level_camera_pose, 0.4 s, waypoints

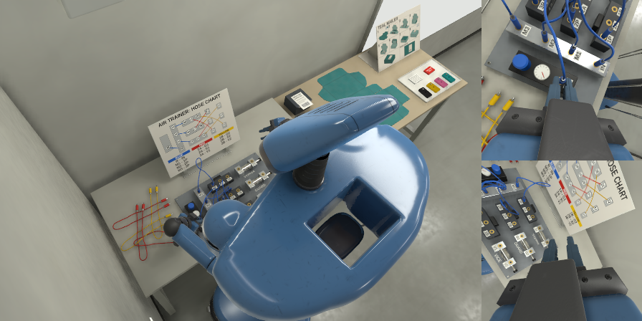R 147 1243 920, -62 74 27, -23 -50 84, 22. L -139 1506 613, 38 81 45, 77 0 -64, 11. Base. Camera 1586, 3 85 53, 100 -4 0
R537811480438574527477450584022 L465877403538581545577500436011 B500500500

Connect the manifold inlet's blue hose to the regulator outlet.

L465879403538581546577500436000 B500501500
